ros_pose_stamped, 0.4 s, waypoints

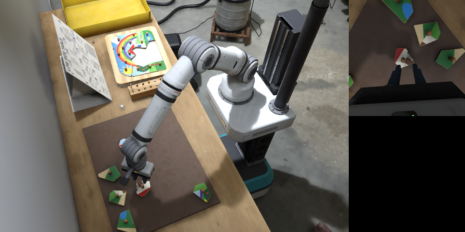R 599 261 933, 0 -1 -100, 77 -64 1, 30. Base. Camera 652 827 2078, -20 -56 -80, -94 34 -1
pose: {position: {x: 0.5993, y: 0.2612, z: 0.9330}, orientation: {x: 0.905, y: 0.426, z: 0.000, w: 0.004}}
gripper: {position: 0.0304}
base: {forward: 0.0000, left: 0.0000, turn_left: 0.000}

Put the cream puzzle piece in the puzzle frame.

pose: {position: {x: 0.6001, y: 0.2755, z: 0.9237}, orientation: {x: 0.903, y: 0.429, z: 0.002, w: 0.001}}
